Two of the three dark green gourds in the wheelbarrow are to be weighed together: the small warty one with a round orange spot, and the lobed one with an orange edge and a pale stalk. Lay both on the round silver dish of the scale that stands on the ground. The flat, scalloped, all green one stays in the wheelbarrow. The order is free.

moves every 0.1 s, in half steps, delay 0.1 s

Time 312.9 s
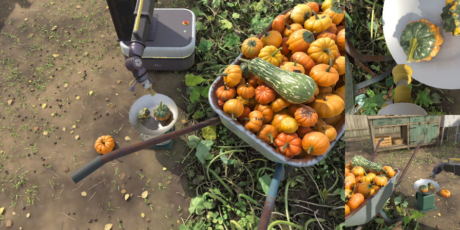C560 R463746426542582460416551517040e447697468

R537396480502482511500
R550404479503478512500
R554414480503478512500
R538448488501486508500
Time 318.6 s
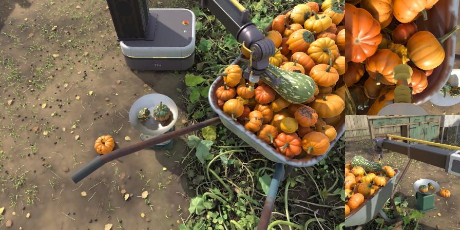C560 R572698389506598479441486420000e560651422

R510496458475472487500
R510502458477474488500
R509506460475474490500
R510506465480478490500
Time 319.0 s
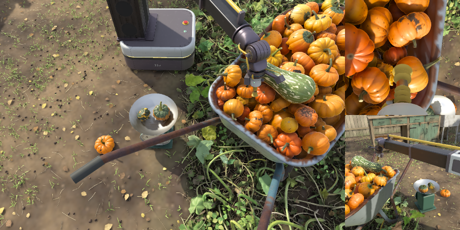C560 R574699380518592465456476413000e556654420

R505504479487486493500
hold
hold
hold
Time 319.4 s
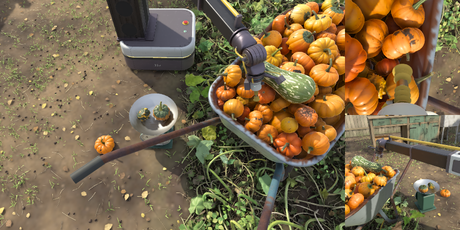C560 R574699378522590463459474413000e555655419

R500500514509510504500
R499500529520522510500
R499498536526526511500
R499498536528526513500
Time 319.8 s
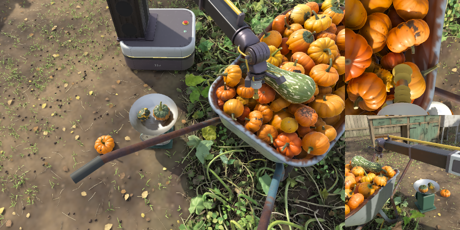C560 R574699383513595471450481415000e558653420

R497498535528526513500
R497500535526528511500
R497500535526528511500
R499502536526526511500
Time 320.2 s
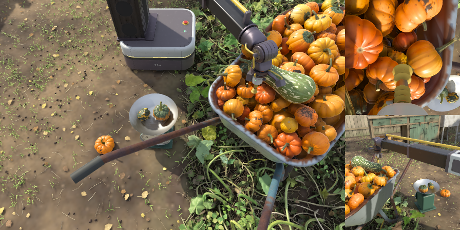C560 R574699390501599489435492424000e563651419

R497508535525526513500
R497520532523524512500
R496540527515514506500
R496558519506504502500
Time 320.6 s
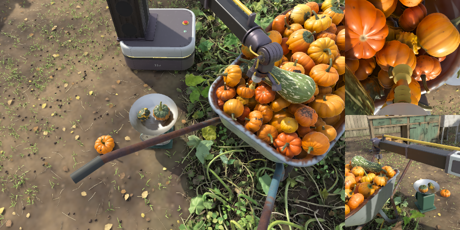C560 R573703397494600505425498434000e566655417

R496554512
R497538505
R497520500
hold
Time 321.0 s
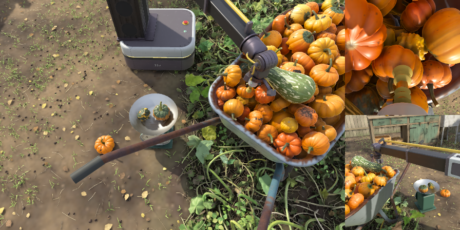C560 R573711398494600505425498434000e565662419

hold
hold
R498494499
R497484498498500499500
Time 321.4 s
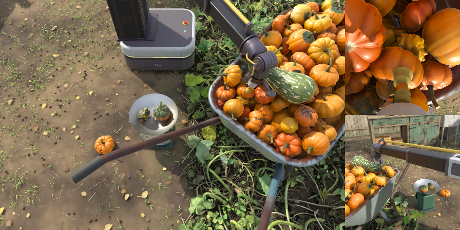C560 R573711398494600505425499434000e565662419

R493472495497498498500
R492466494496496499500
R494462488492492497500
R498458482487486493500
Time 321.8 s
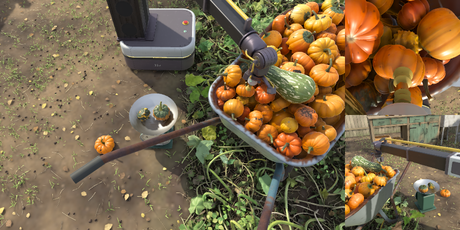C560 R571705397495600502426497432000e563657419

R501462474480478490500
R506472467475474490500
R508484464474472489500
R511492461475472487500
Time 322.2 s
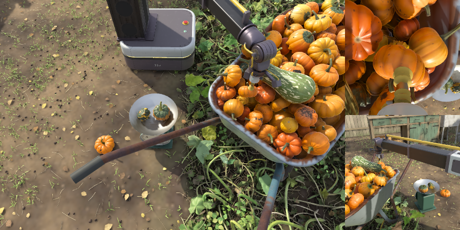C560 R572699391503599486439490421000e561652420

R511502464475472487500
R512510467475472487500
R511514471475474490500
R510514473480478490500
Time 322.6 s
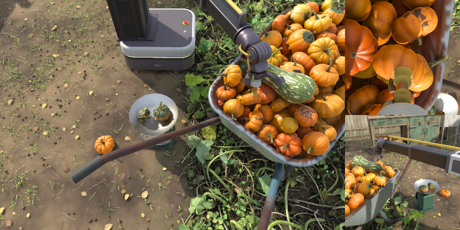C560 R574701383515594470454480413000e557655421

R506508485487486493500
R502502494
hold
hold
